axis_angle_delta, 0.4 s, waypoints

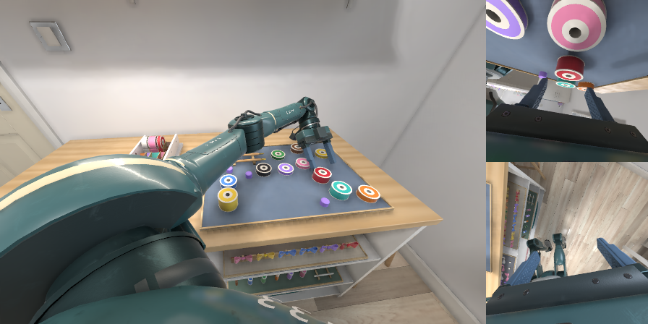R 379 -295 1107, 0 0 -100, 0 -100 0, 110. L 582 217 849, -27 -70 -66, 93 -36 0, 72. Base. Head 49 37. Camera 86 65 1184, 53 60 -60, 75 -66 0

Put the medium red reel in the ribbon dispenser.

right position: 0.0 0.0 0.0
left position: 0.0 -0.2 -4.4; rotation: 0.81 -0.04 0.58 0.2
base: 0.0 0.0 0.0
